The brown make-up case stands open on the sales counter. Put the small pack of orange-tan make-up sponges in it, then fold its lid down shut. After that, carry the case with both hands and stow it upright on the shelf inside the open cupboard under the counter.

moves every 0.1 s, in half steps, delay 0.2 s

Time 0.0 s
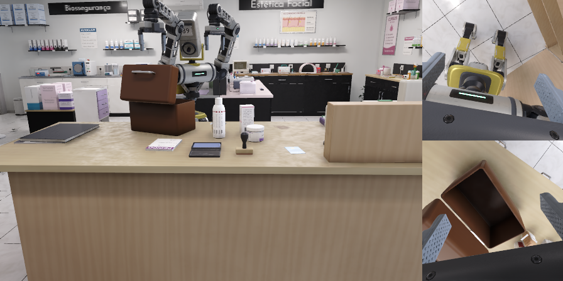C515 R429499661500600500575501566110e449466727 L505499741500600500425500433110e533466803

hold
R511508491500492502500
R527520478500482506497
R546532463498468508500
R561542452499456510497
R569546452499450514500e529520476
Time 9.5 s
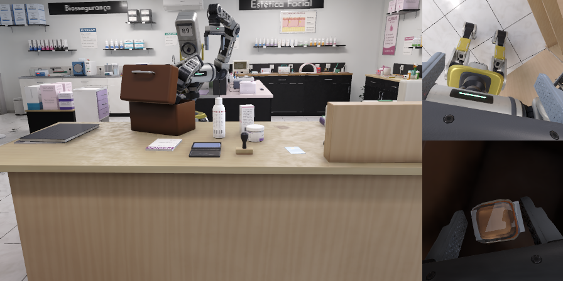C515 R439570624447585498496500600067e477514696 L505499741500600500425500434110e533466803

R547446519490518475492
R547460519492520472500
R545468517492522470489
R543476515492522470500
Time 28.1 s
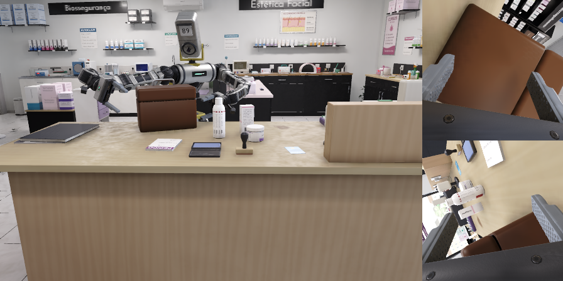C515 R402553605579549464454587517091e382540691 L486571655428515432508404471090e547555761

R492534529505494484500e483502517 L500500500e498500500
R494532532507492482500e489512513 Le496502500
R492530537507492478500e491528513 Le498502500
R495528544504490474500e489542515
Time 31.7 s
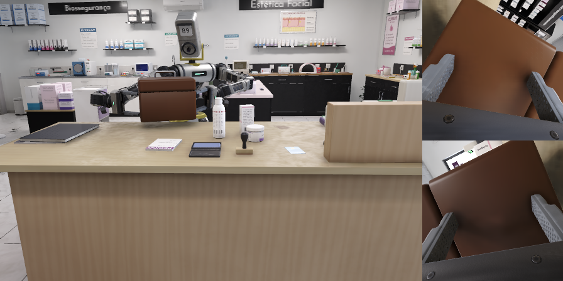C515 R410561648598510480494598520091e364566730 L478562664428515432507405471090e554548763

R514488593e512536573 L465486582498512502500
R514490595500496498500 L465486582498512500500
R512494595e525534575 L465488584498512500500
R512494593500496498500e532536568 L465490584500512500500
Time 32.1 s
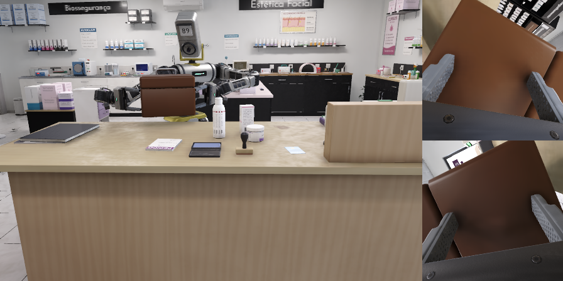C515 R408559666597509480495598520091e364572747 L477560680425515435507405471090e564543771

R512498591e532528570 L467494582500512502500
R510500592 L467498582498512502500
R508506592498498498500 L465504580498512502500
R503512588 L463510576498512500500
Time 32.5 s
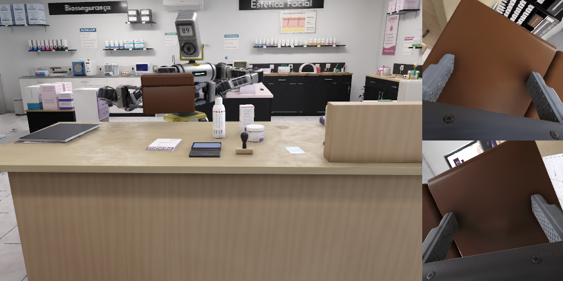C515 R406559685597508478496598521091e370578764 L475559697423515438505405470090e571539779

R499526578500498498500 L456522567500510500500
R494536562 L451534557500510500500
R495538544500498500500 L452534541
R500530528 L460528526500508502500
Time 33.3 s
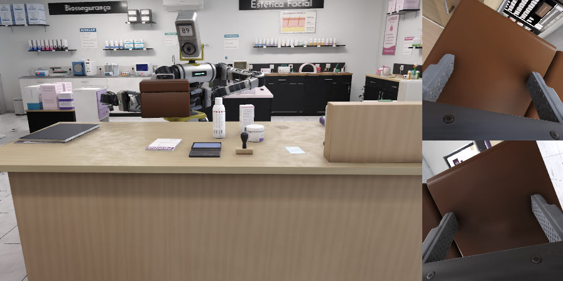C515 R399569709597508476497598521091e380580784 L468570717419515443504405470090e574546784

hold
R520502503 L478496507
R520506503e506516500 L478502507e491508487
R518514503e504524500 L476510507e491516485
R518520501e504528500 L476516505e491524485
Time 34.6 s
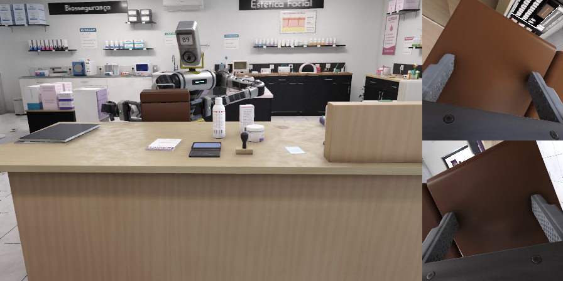C515 R399583709597508476497598521091e381594784 L468584717419515443504405470090e574562784

R518536501e504544500 L476532505e491540485
R518536501e504544500 L476532505e491540485
R520538503e504544502 L476534507e491542487
R520540503e504546502 L476536507e491544487
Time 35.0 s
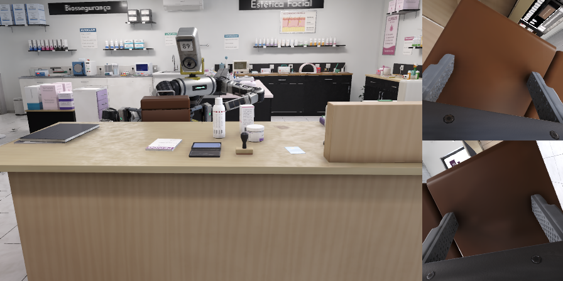C515 R399594709597508476497598521091e381603784 L468595717419515443504405470090e573571784

R518538503e504546500 L476534507e491540485
R518538501e504546500 L476534505e491540485
R518538501e504544500 L476534505e491540485
R520538501e504544502 L478534505e491540487
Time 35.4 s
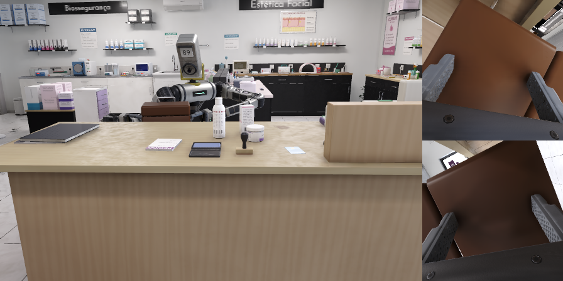C515 R399603709597508476497598521091e381612784 L468604717419515443504405470090e574580784

R520536503e504544502 L476532507e491538487
R518538503e504546502 L476534507e491542487
R518538503e504546500 L476534507e491542485
R520538501e504546500 L476534505e491540485
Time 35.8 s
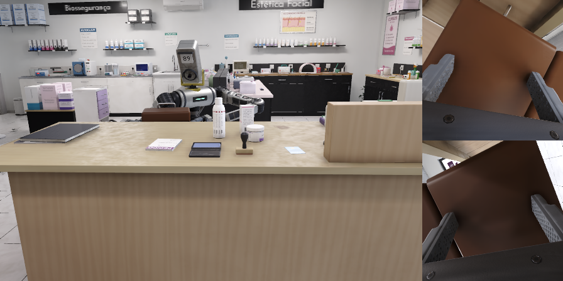C515 R399612709597508476497598521091e381621784 L468613717419515443504405470090e574589784

R520540501e504546500 L476536505e491544487
R518540501e504546500 L476536505e491544487
R518538503e504544502 L476534505e491540487
R518536503e504544502 L476532505e491538485
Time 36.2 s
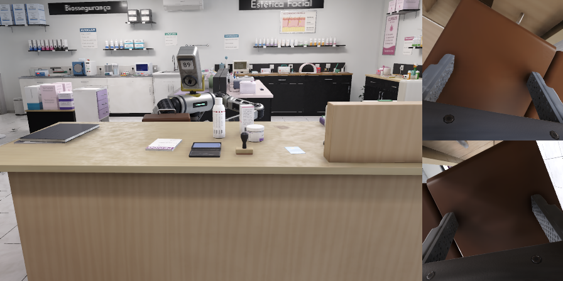C515 R399621709597508476497598521091e381630784 L468622717419515443504405470090e573598784

R520540503e504546502 L476536507e491542487
R520538501e504546500 L476534507e491542487
R520536501e504544500 L476532507e491540487
R518538501e504544500 L476534505e491540487
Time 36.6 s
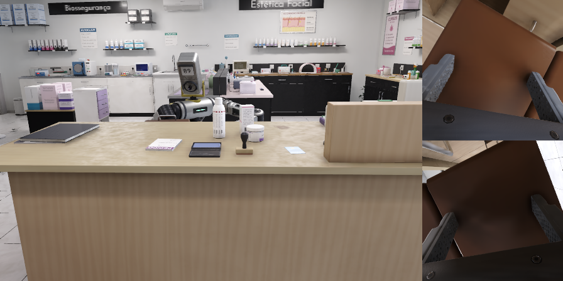C515 R399630709597508476497598521091e381639784 L468631717419515443504405470090e573607784

R518538503e504544502 L476534505e491540485
R518538503e504546502 L476534505e491542487
R520538501e504546502 L476534507e491542487
R520538501e504546500 L476534507e491542487
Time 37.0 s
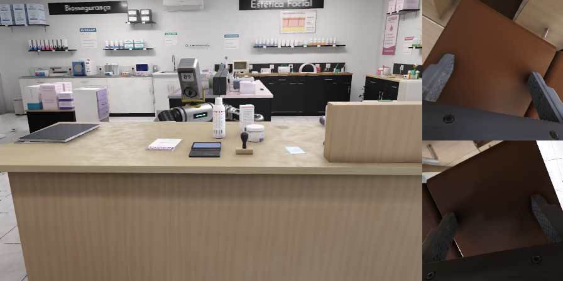C515 R399639709597508476497598521091e381648784 L468640717419515443504405470090e573616784

R518536501e504546500 L476534507e491540487
R518538503e504546500 L476534505e491542487
R518540503e504546502 L476536505e491542485
R520542501e504546502 L476538505e491542487
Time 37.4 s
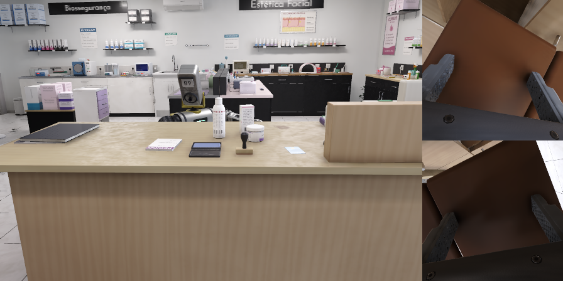C515 R399648709597508476497598521091e381657784 L468649717419515443504405470090e574625784

R520538501e504546500 L476534507e491540487
R520538501e504546500 L476534507e491542487
R518538503e504546502 L476534505e491540485
R518536503e504546502 L476532505e491538485
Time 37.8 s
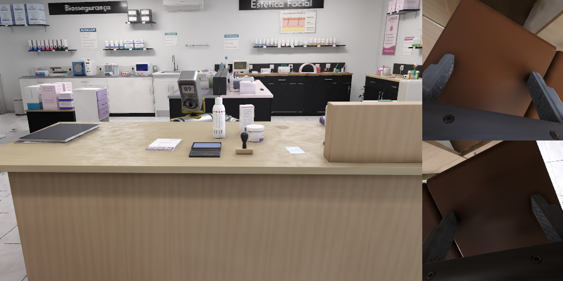C515 R399656709597508476497598521091e381666784 L468657717419515443504405470090e573634784

R518532501e502544502 L476528505e491534485
R520526501e500540500 L476522507e493530484
R520520501e502532500 L476516505e491522485
R518514503e504522500 L476510505e491516485
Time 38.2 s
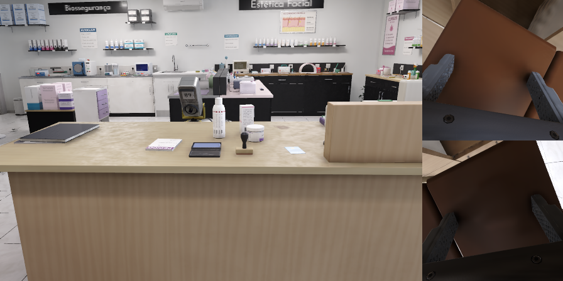C515 R399666709597508476497598521091e381675784 L468666717419515443504405470090e574643784

R518508503e504514502 L476504505
hold
R520498501
hold
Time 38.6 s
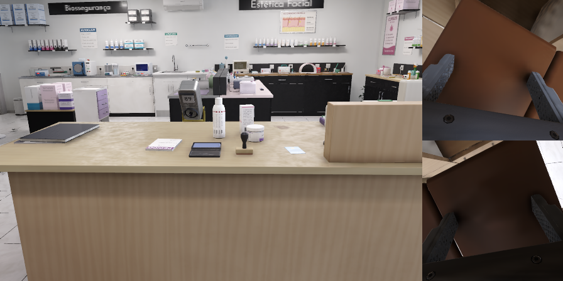C515 R399670709597508476497598521091e381680784 L468670717419515443504405470090e574647784

hold
R523506483 L480502493498504500500
R528512462498494500500 L485508477498502500500
R533518444 L487516459500498500500
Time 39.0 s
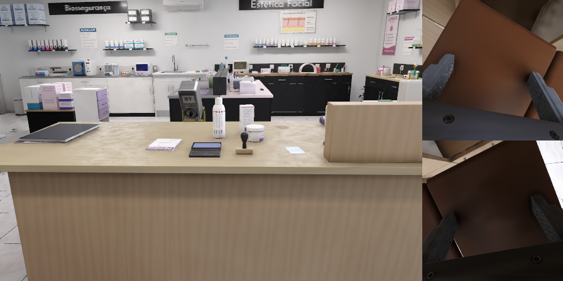C515 R399670709597508476497598521091e380680784 L468670717419515443504405470090e574647784

R536522430498492502500 L491524442498494500500
R537524422496492502500 L492526430496492500500
R539522421494492502500 L490524434496492502500
R539518421494492502500 L488518437496492502500
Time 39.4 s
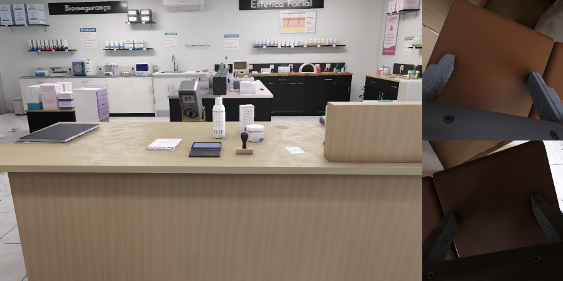C515 R402674696597508478497597522091e377682775 L470674708422516440504405469090e572648782

R539516421494492502500 L488516435494492502500
R539514421494492500500 L486510439496494502500
R539514421496490500500 L487508443496496502500
R541514421 L486508441498496502500
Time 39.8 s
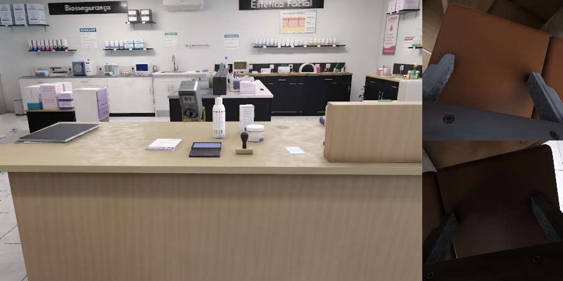C515 R405678678598509481495598521091e374684759 L474679693427516433506405470090e567655778

R541514421498492502500 L486508441498496502500
R539512421498492502500 L484506441498496502500
R539512421498492502500 L484506441498496502500
R541514423498492500500 L484508439498496502500
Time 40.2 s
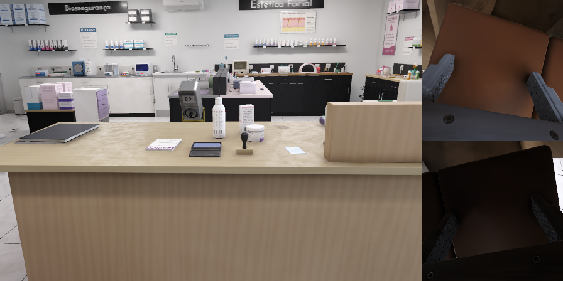C515 R410682660598509484494598520091e373684741 L477683680432516428508405471090e561660774

R542516425498492500500 L484510441498496502500
R538518434498492502500 L483512447498498502500
R537520444498492502500 L479514455498500502500
R530526462 L476520469498502502500
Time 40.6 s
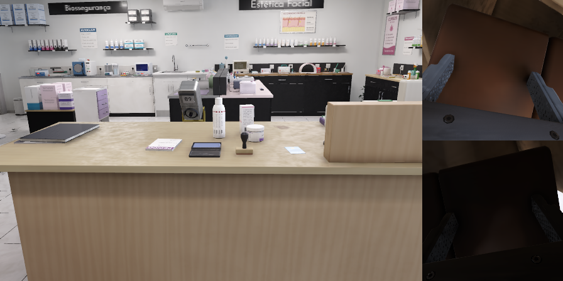C515 R414686643599510488493598520091e376680723 L480687667438516423510405472090e553665769

R525528480 L471522484498504502500
R520528495 L470522494
R518526501 L468518498
R516522505 L466514500
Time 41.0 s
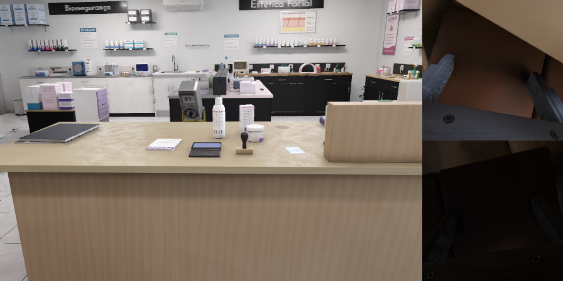C515 R416693636599510489492598519091e380677711 L482694661440516422511405472090e545672768

R516520505 L466512500e464522498
R516522505 L470516500
R516522505 L474518500
R514520503 L476514501
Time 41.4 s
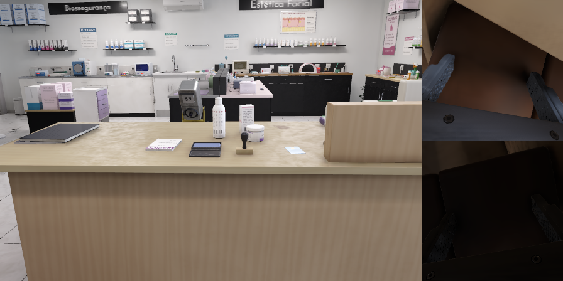C515 R416696635599509489494598517091e383677709 L481697661439515422510404474090e541677770

R510516501 L480510503
R510512501504496504500
L484500499
hold
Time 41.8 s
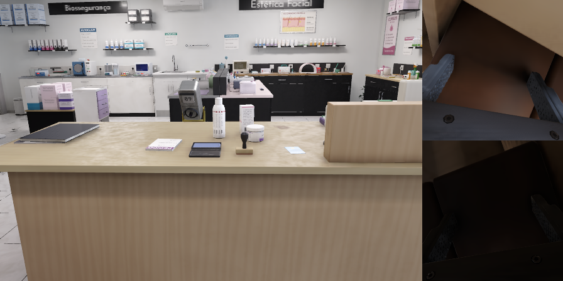C515 R416699635599509490493598517091e384677708 L481700661439515422510404474090e539680771

hold
R500502498 L498496506502502502500
R488500497502500502500 L511494517502502502483
R469498510502510502500 L515492541502496498500
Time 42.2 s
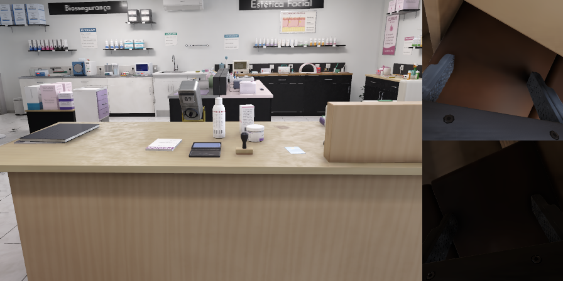C515 R416699635599509490493598518091e384677707 L481700662439515422510404473090e539680771

R454502533502520502500e463526576 L502490566500492496469
R457502555500526500500e459540615 L485486583500490498500
R464500568500528500500e464540632 L477486586500488498480e570418496
R473496580500526500500e476534638 L464488574500488496500e539420478
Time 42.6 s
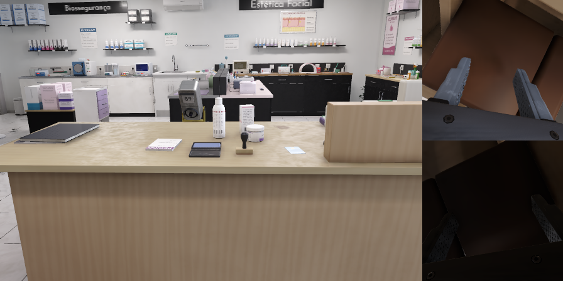C515 R409699639598510481494598520091e380679714 L482698672442516420510404474054e550677776

R477492588500524500500e490526635 L449488557500488496487e502444466
R483492591500520498500 L436490534500486496500
R488494593500516498500 L436494510500486494496
R492494593500512498500 L457500479500490496500
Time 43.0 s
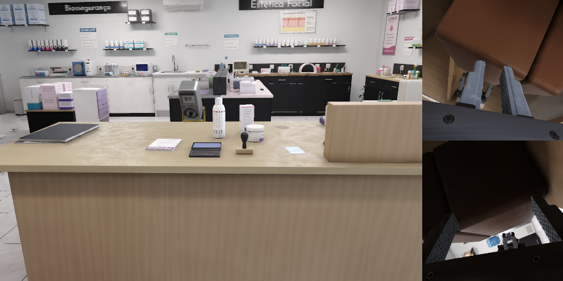C515 R403698657592511462497598521091e375686743 L473695687450517415511404475021e558662772

R493494589498510498500 L481506455
R496494570498506500500 L497506446500500500500
R497496550500502500500 L501502446500504498500
R500498526 L503500444500506498500
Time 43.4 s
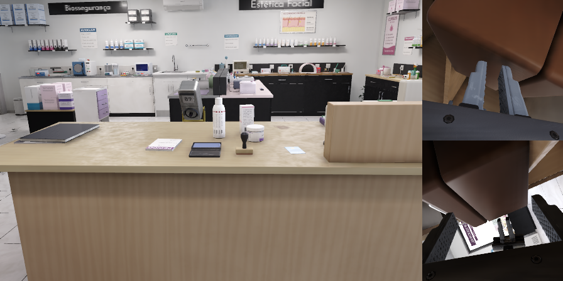C515 R401697677588510453500598520091e378687768 L465696681456517412510403476017e549661765

L501500444500506500500
L501500446500504502500
L501500446500504500500
L503500446500506500500
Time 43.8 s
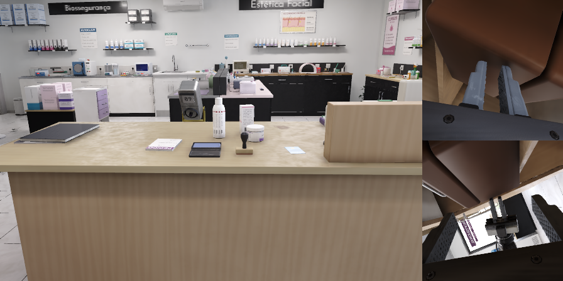C515 R401697681587510452500598520091e380686774 L466696669452517414508403476017e544662762

L501500448500506500500
L503502452500504500500
L501502458500504500500
L503502476
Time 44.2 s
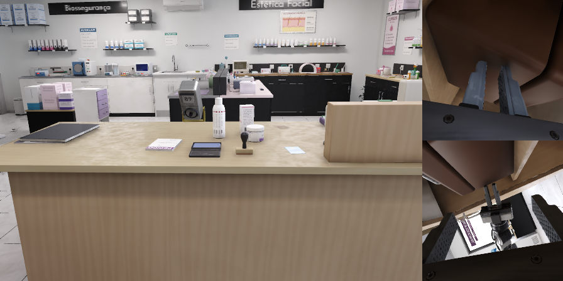C515 R401697681588510453500598520091e380686774 L466696658449517416507403476017e536666760

hold
hold
L513498519500498500508
L527496542500498500531
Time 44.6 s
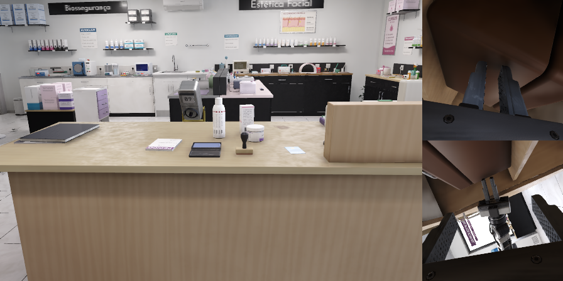C515 R401697681588510453500598520091e380686774 L466696654447517417507403475017e530671761

R500500500 L544496563
L555494573502500500528
L563490574e591478547
L558490569500502500514e579490555
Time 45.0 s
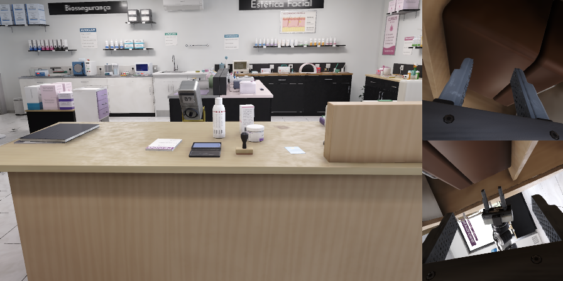C515 R401697681588510453500598520091e380686774 L473695664448517416507403475063e542665763

L550492557
L535492542
L517496521
hold
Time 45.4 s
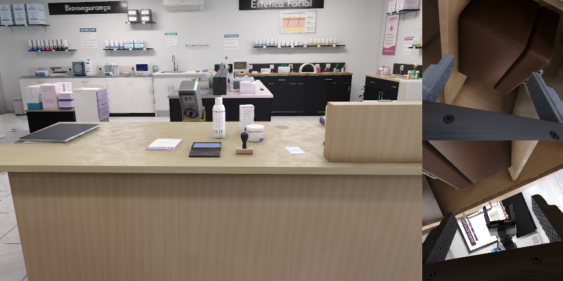C515 R401697681588510453500598520091e380686774 L485694677448518416507403475090e559661772

L500500502
hold
hold
hold
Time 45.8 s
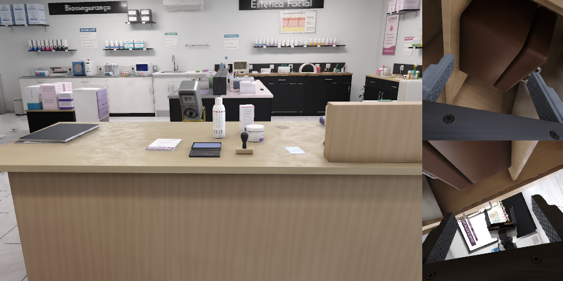C515 R401697681588510453500598520091e380686774 L486693679448518417507403475090e562661775

hold
hold
hold
hold
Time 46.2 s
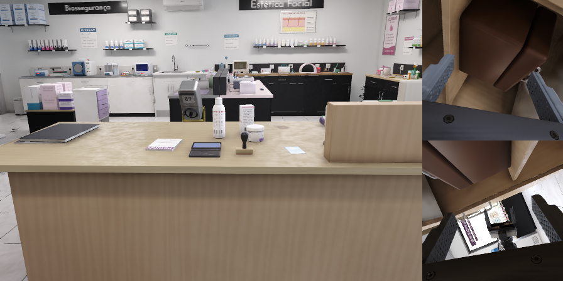C515 R401697681588510453500598520091e380686774 L486693679448518417507403475090e562661775

hold
hold
hold
hold
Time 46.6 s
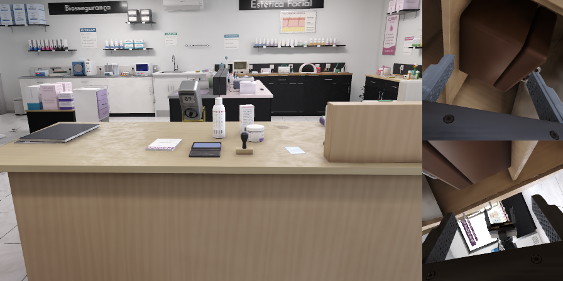C515 R401697681588510453500598520091e380686774 L486693679448518417507403475090e562661775

done
